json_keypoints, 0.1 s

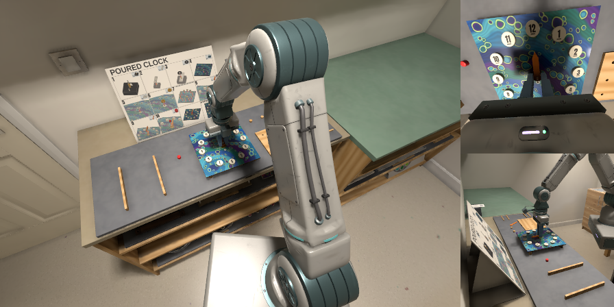R 513 221 70, 0 0 -100, 46 -89 0, 15. Base. Camera -5 155 697, 59 4 -80, 7 -100 0
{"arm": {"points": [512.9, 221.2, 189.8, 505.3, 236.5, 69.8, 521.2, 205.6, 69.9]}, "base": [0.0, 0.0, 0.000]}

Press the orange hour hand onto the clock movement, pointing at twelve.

{"arm": {"points": [513.4, 221.5, 180.2, 506.8, 233.8, 60.2, 519.8, 208.6, 60.2]}}
